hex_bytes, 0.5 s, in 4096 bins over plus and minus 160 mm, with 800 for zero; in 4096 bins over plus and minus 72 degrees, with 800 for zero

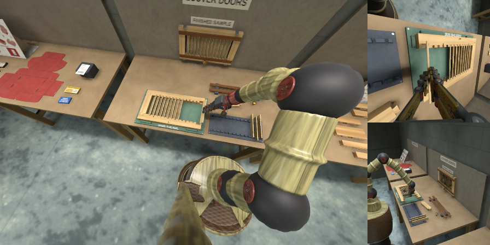R 153 747 424, -56 82 13, -81 -57 16, 5. Base. Head 11 66. Camera 847, 0 91 40, 100 0 0

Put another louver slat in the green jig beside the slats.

7A9B69B6E70D7ED803FFF800800800800800
